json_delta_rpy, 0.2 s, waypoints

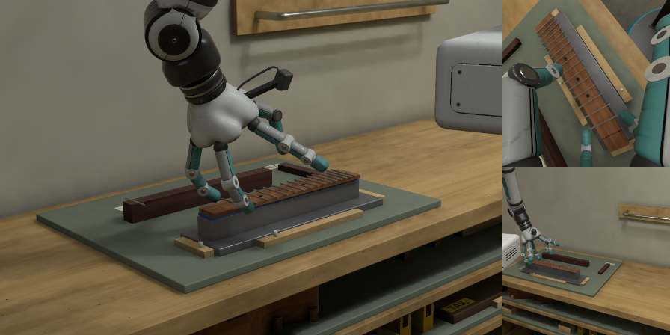R 537 -39 99, -14 -49 -86, 23 83 -51, 110, tips 0 -63 147, 113 -37 129, 37 51 147, -37 51 147, -113 -37 129. Base. Camera -119 904 415, 55 -79 -26, -82 -57 -2

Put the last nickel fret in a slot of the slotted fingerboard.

{"arm": {"position": {"x": 8.9, "y": 0.5, "z": 9.3}, "thumb": {"thumb_x": 0.0, "thumb_y": -0.2, "thumb_z": 0.0}, "index": {"index_x": -0.4, "index_y": 0.2, "index_z": 0.1}, "middle": {"middle_x": 0.0, "middle_y": -0.2, "middle_z": 0.1}, "ring": {"ring_x": -0.3, "ring_y": 0.2, "ring_z": 0.0}, "little": {"little_x": 0.4, "little_y": -0.3, "little_z": 0.5}}, "base": {"forward": 0.0, "left": -0.1, "turn_left": 0.0}}
